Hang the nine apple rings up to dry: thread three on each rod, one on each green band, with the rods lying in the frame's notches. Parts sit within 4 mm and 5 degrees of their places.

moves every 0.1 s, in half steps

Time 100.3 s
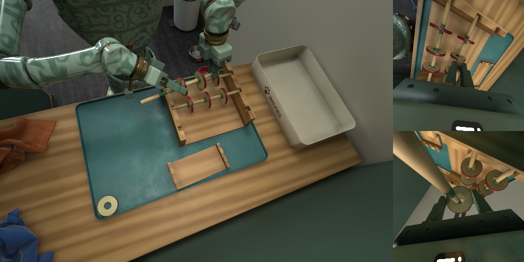C569 R507639336583555496461564566061e390615326 L534637351512597477548474416010e569585423

hold
hold
hold
R494496500
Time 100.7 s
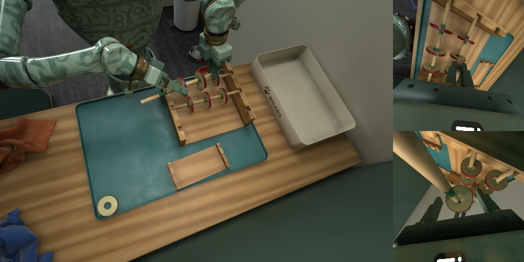C569 R507639336583555496461564566080e390615326 L534637351512597477548474416010e569585423

R483490499
R465490490495498504500
R447494476488496508500
R439502464479492513500
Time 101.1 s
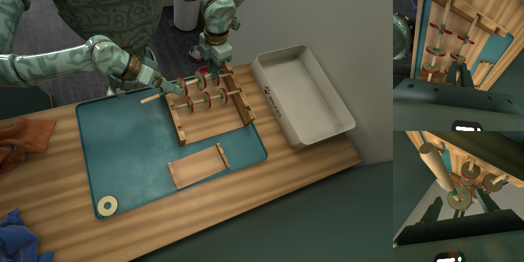C569 R500637333582557494459565563080e384613325 L534637351512597477548474416010e569585423

R442510455472488517500
R446516445470486519500
R445520437470486519500
R444526431468486520500
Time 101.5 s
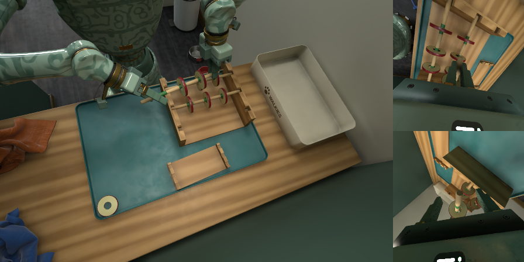C569 R488640322575566489444570545080e375608325 L534637351512597477548474416010e569585423

R444530425468486520500
R448530419470486518500
R450532417470486518500
R451534415470486519500e482500503
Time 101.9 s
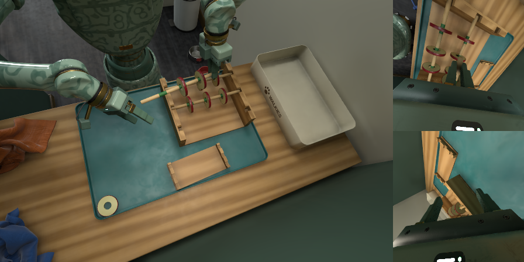C569 R477647306566572482431569522080e368609326 L534637351512597477548474416010e569585423

R455534413470486519500e490502501
R460532410470486518500e496506501
R463534411470486519500
R468532414470484519500
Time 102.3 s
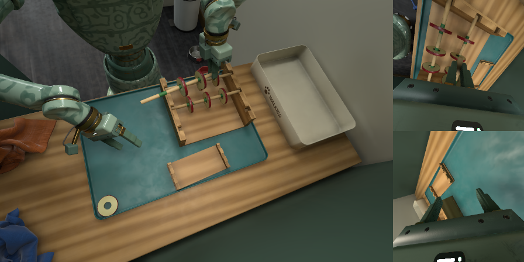C569 R468655287558577473420561501080e367610327 L534637351512597477548474416010e569585423

R473532416470484519500
R478530419470484518500
R481528424468484520500
R485524429468484520500
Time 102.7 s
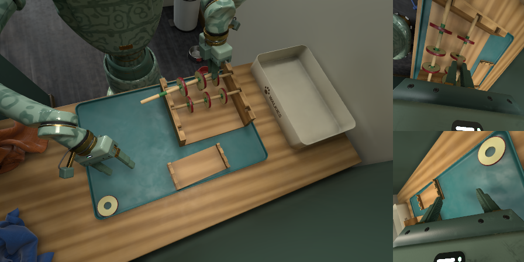C569 R462661270551578464414546479080e371613326 L534637351512597477548474416010e569585423

R489524436468484520500
R493522444468482520500
R498520451468482520500
R500518458468482520500
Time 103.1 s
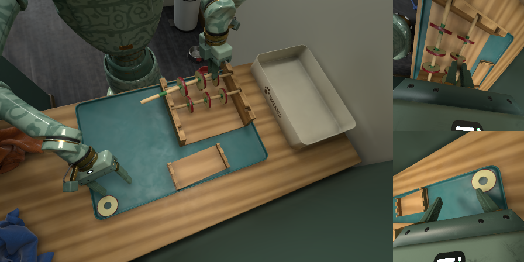C569 R460667258544577454412526460080e377616326 L534637351512597477548474416010e569585423

R500518466470482519500
R503518474472484519500
R502520479474484518500
R502520485479488513500
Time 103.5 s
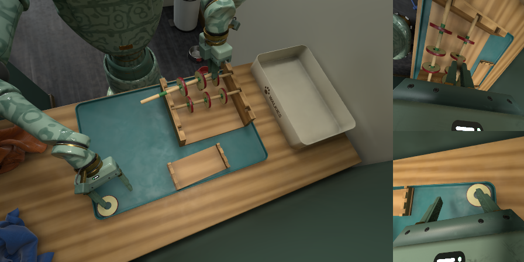C569 R460671252540573444416504446080e381619326 L534637351512597477548474416010e569585423

R502522491489494505500
R501520498497498503500
R500508500
hold
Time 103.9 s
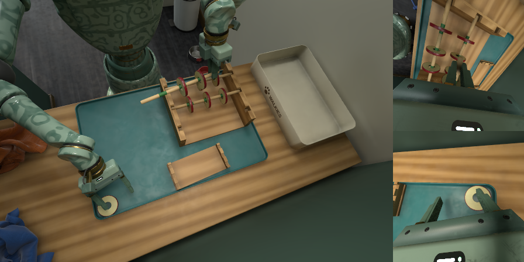C569 R460675250539571442418499443080e383621326 L534637351512597477548474416010e569585423

hold
hold
R500508500499500498500
R500516500
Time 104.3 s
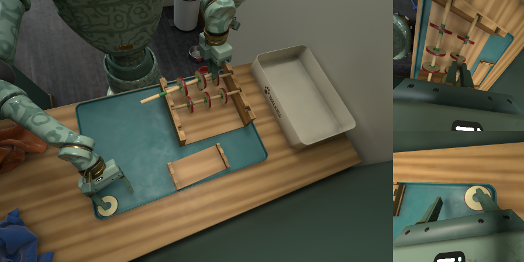C569 R460675250539571442418499443080e383621326 L534637351512597477548474416010e569585423

R501518502
R501516502
R501512502e504500499
R501508502
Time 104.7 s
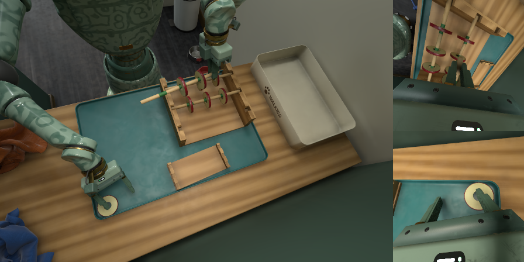C569 R460679250540571442418499443080e384623327 L534637351512597477548474416010e569585423

R503502503
R504500507
R508498512
R513498517
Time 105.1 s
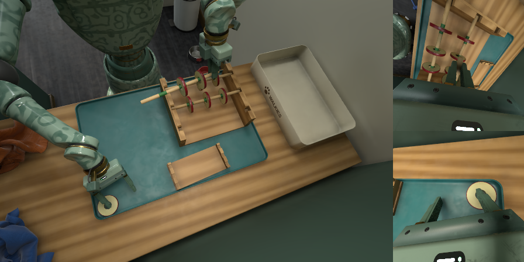C569 R462680252540571442418499443080e384622326 L534637351512597477548474416010e569585423

R517500520
R517500520
R511500515
R507498510
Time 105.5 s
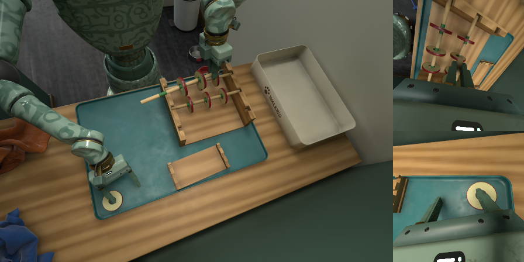C569 R465680255540571442418499443080e384623327 L534637351512597477548474416010e569585423

R504498505
hold
hold
hold
R498492499
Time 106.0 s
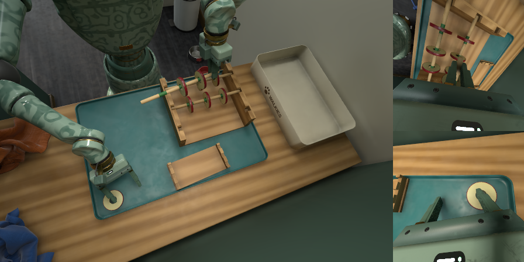C569 R465680255540571442418499443080e385623327 L534637351512597477548474416010e569585423

R495484497
R498476499
R498474501500502500500
R493480498500504500500
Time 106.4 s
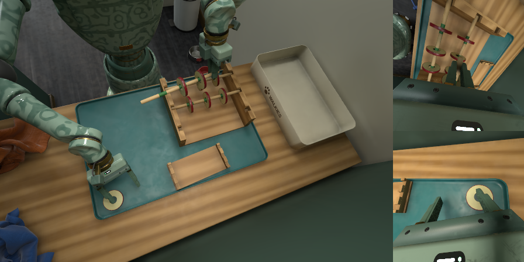C569 R464675255539571441417499444080e384621326 L534637351512597477548474416010e569585423

R488488493500508500500
R482494489498518501500
R478494488498528501500
R475494487498534501500
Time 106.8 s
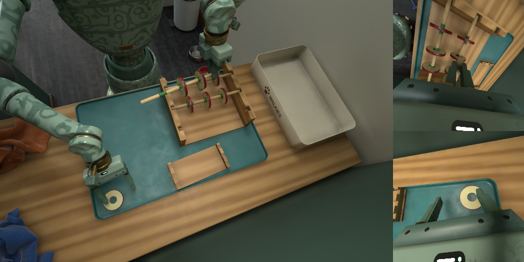C569 R460674253530570436410499457080e384620326 L534637351512597477548474416010e569585423

R475492487498536501500
R475496487501538502500
R479498487501538502500
R484502490500538500500
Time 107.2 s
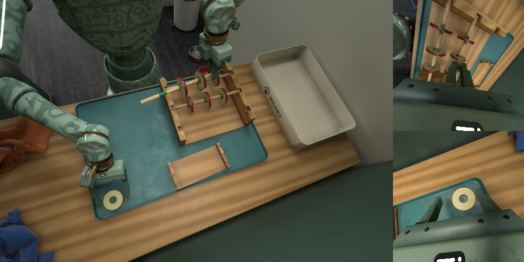C569 R456673250511570430402498483080e388620326 L534637351512597477548474416010e569585423

R487506491500538500500
R489506493500532500500
R493504496500524500500
R495502497500514500500
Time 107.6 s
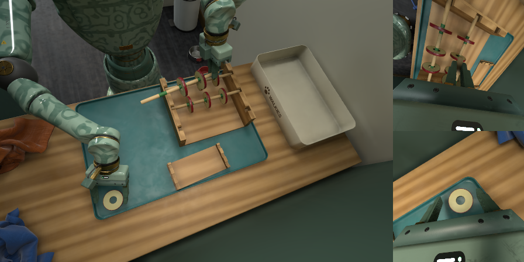C569 R454675248496570429400498504080e396621327 L534637351512597477548474416010e569585423

R495502497500506500500
R498500499
hold
hold
R501508502499500498500
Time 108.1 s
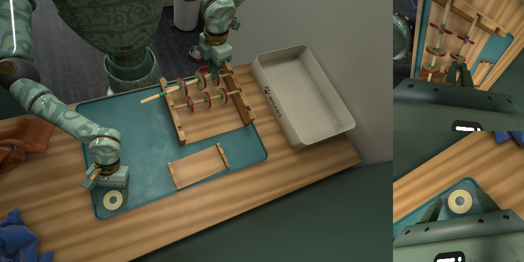C569 R453675248495570429400498505080e398622328 L534637351512597477548474416010e569585423

R502520501
R500522500
R500518500
hold
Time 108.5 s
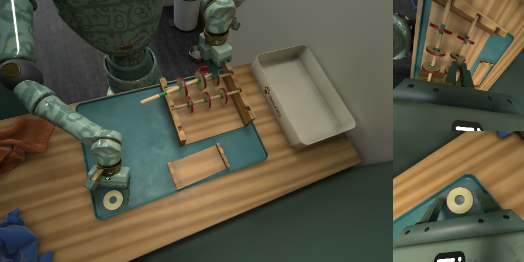C569 R454679248496570429400499505080e399624328 L534637351512597477548474416010e569585423

hold
hold
R498498501500500500494
R500500500
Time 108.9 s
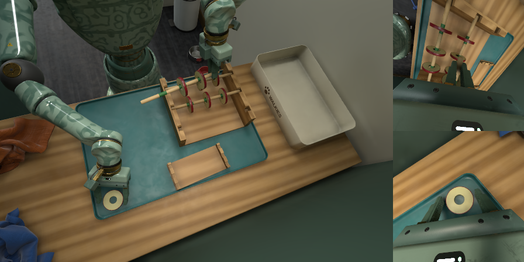C569 R454679248496570429400499505074e399624328 L534637351512597477548474416010e569585423

hold
hold
hold
R499498502500500500486
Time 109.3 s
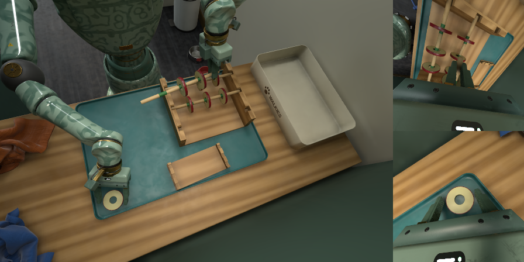C569 R454680248496570429400499505064e399624329 L534637351512597477548474416010e569585423

hold
hold
hold
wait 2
R499490502501500498500
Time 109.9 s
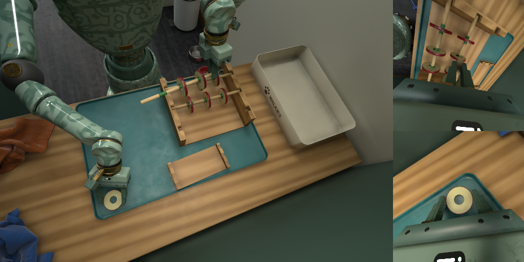C569 R454680248496570429400499505062e399624328 L534637351512597477548474416010e569585423

R499480504505500494500
R501476510512502486500
R501476518518502478500e468480491
R502472529521502473500
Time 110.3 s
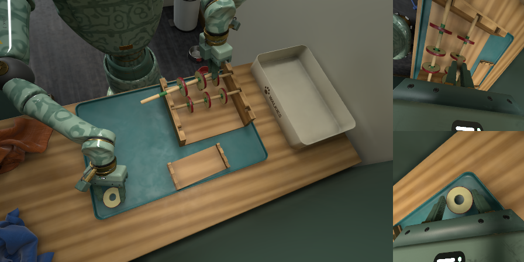C569 R454675251504577436401511507062e394621327 L534637351512597477548474416010e569585423

R505472536524502470500
R506468546526502467500
R507466556526504467500
R510462566526504469500
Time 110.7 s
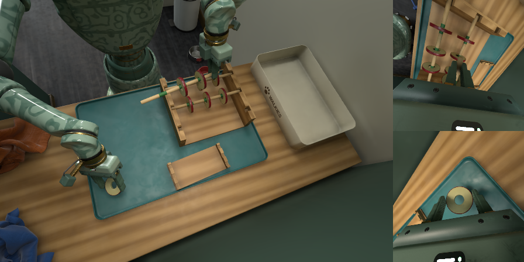C569 R455668261521584450406532513062e383619326 L534637351512597477548474416010e569585423

R511460572526504469500
R512456580526504469500
R513456584527504471500
R514452588527504471500
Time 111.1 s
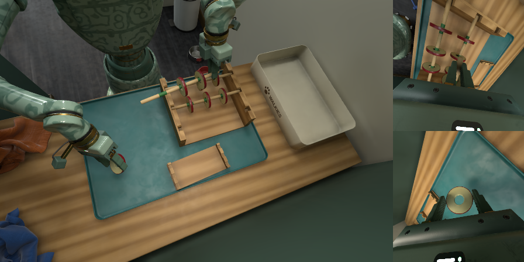C569 R458659277539585464416548523062e372617326 L534637351512597477548474416010e569585423

R517452589527504471500
R517452589527504471500e460488506
R518452587527506471500
R517452583527506471500
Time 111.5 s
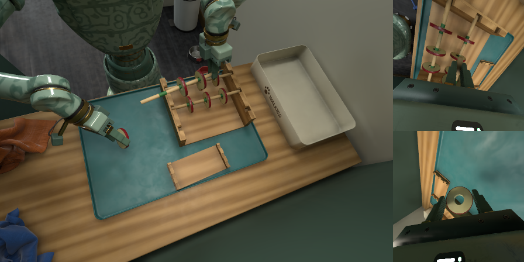C569 R462649295555580476429560536062e364615328 L534637351512597477548474416010e569585423

R517454578527506471500
R518458572529506470500
R519462563529506470500
R519468551529506470500
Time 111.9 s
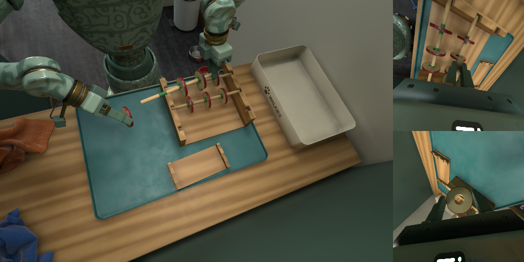C569 R466641308571570488444565551062e359616330 L534637351512597477548474416010e569585423

R519476542527506471500
R516482533525506473500
R516488524522506477500
R516492518516504485500
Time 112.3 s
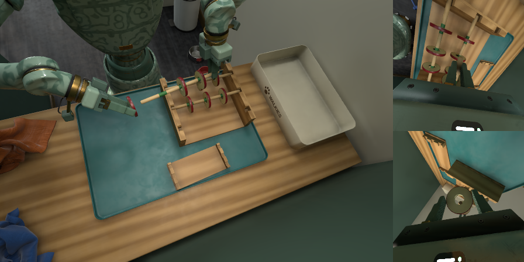C569 R470638315582557495459564565062e356621331 L534637351512597477548474416010e569585423

R512496513508502491500
hold
R503500503501500498500
hold
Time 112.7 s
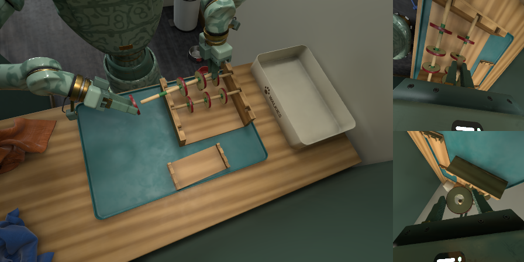C569 R472638316583555496461564567062e356623331 L534637351512597477548474416010e569585423

hold
R506498505
R516498510
R531498518
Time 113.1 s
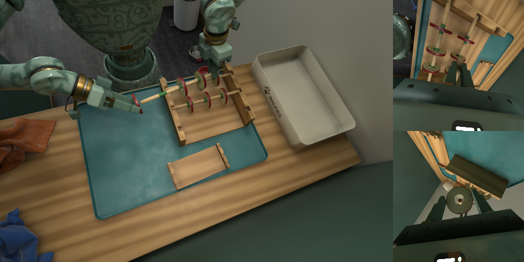C569 R474638317583555496461564567062e358623331 L534637351512597477548474416010e569585423

R541498525
R554500534
R562502538
R557502535
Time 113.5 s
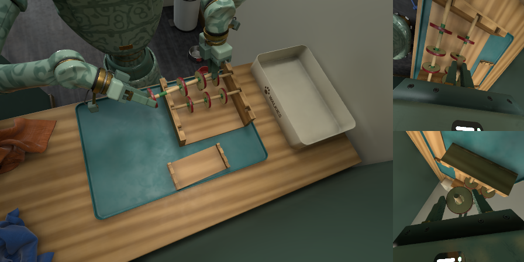C569 R484638322584555496461564566062e368623328 L534637351513597477548474416010e569585423

R544500528
R529502520
R519504513500500500500
hold
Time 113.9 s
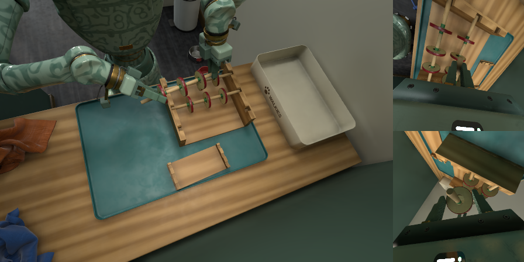C569 R492639327583555496461564567062e375624327 L534637351512597477548474416010e569585423

hold
hold
R501498502
R501498502500500500518
hold
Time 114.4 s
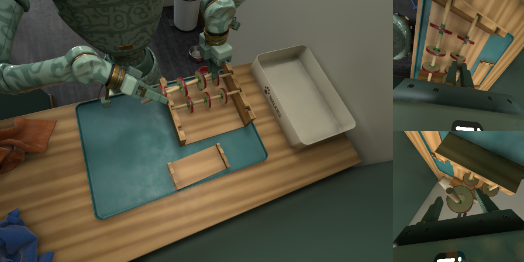C569 R492639327583555496461564567080e376624327 L534637351512597477548474416010e569585423

hold
hold
R498498501
R490492501 L504498499
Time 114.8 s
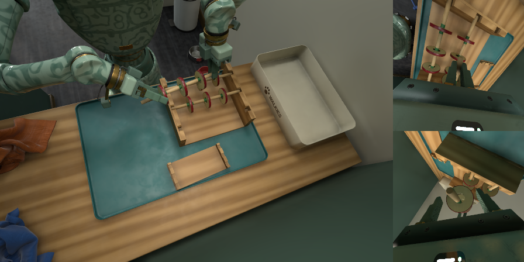C569 R492639327583555496461564567080e375624327 L534637351513597477548474416010e569585423

R478486503498500501500 L510500497
R467480502491494505500 L520502492502500501500
R464476498481490508500 L531504484503502503500
R468478497474486512500 L544506478506506505500
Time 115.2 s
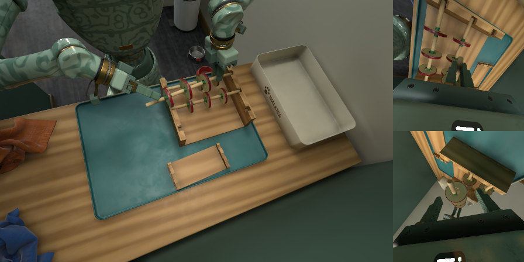C569 R485634327581558494456568559080e371620327 L539638348511597479548477415010e569586423

R474486495471484515500 L555508473508506506500
R480492496469482516500 L567510465510508505500
R482496495469482516500 L572514461512508505500
R486500496469482516500 L575518458512508505500
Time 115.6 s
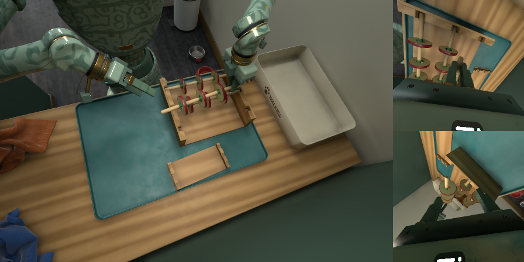C569 R481633325575565491441572536080e369614327 L553641340505599487543486411010e569590419

R491504498469484516500 L573522459512508505500
R494508502469484516500 L566530461512510505500
R496510501469482516500 L557538466512510505500
R499514502472482517500 L539546476510510505500
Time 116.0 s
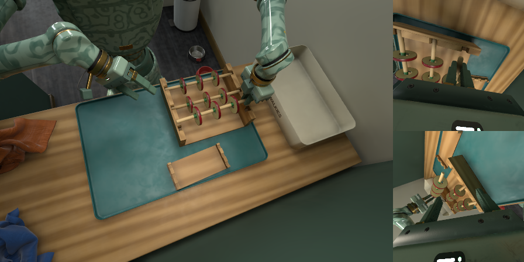C569 R480635325568571485430570512080e371611326 L566648333500600497537497407010e565594408

R499512502472484517500 L521548485507508504500
R499512504476486516500 L508542493
R499508504479488513500 L502530499
R499508504486492508500 L498516501
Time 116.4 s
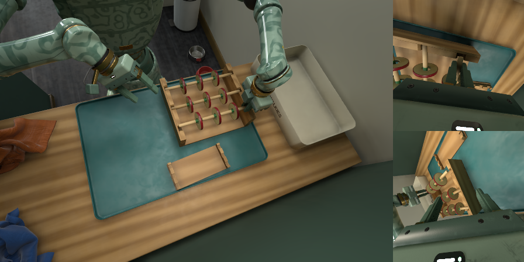C569 R480637326562575479422563494080e375608325 L568657331499600499535500406010e563599404

R499506504493494504500 L498506501
hold
R501500502500500500500
hold
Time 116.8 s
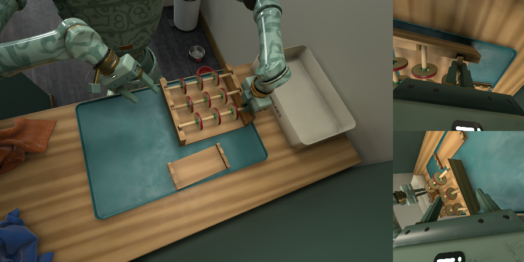C569 R480638326562576479422562491080e376608325 L568657331499600499535500406010e563600404

hold
R498498501 L500506500
L500514500500500500500
L498520501
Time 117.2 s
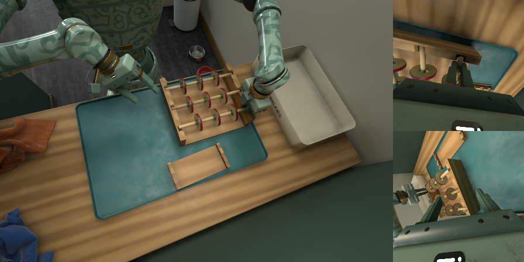C569 R480638326562576479422562491080e376608325 L568659331499600499535500406010e563601404

L498520501
L499520502
L501516502e500500500
L500510500
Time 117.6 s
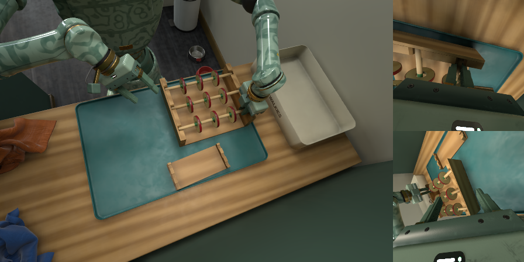C569 R480638326562576479422562491080e376608325 L568663331499600499535500406010e563602404

L498504501
hold
hold
hold
L500502500500500500516
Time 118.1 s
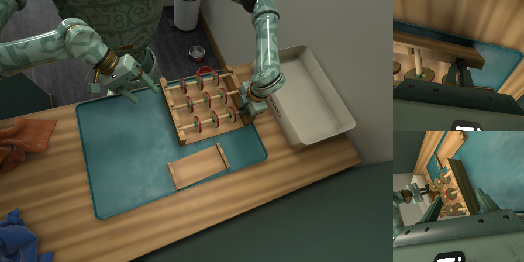C569 R480638326562576479422562491080e376608325 L568664331499600499535500406010e563602404

hold
hold
hold
L499490502
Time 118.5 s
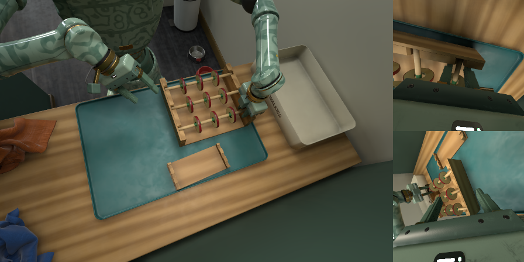C569 R480638326562576479422562491080e376608325 L568664331499600499535500406026e563602403

L496480501
L500462500
L510440499
L533424505
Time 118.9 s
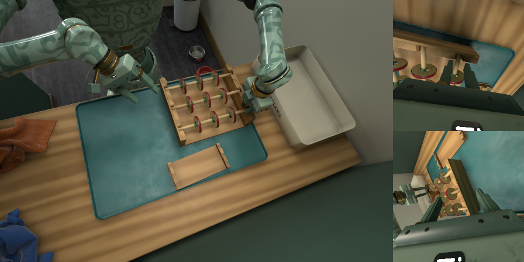C569 R480638326562576479422562491080e376608325 L569655331499600499535499406026e563599404

L555420517
L566424524
L560430526
L542444523
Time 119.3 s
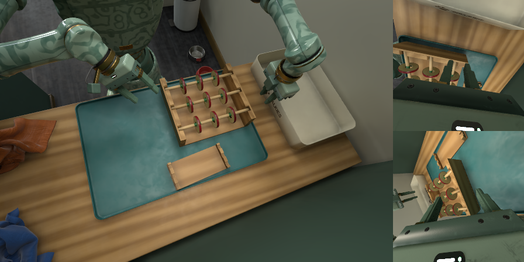C569 R480638326562576479422562491080e376608325 L582639335499600499534499406026e563593405

L526464515
L513482509
L505492503
hold
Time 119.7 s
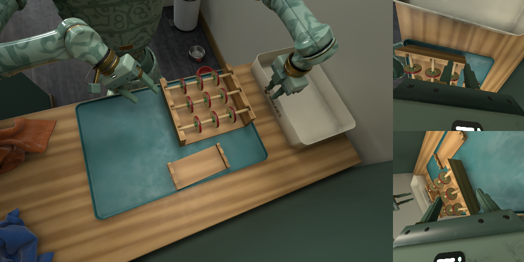C569 R480638326562576479422562491080e376608325 L584636336499600499534499406026e563591406

hold
hold
hold
hold
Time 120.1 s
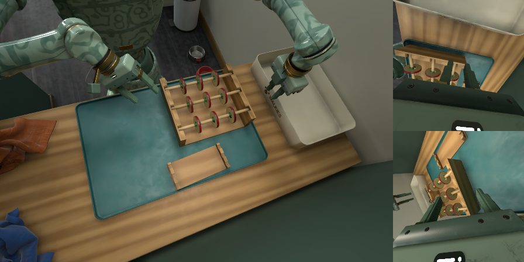C569 R480638326562576479422562491080e376608325 L584636336499600499534499406026e563591406

hold
hold
hold
hold
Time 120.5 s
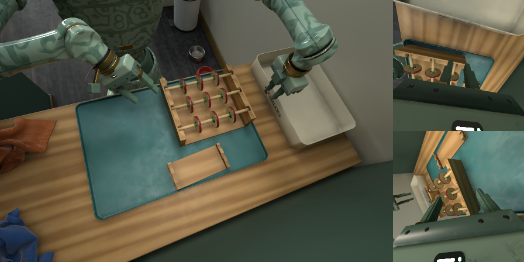C569 R480638326562576479422562491080e376608325 L584636336499600499534499406026e563591406

done
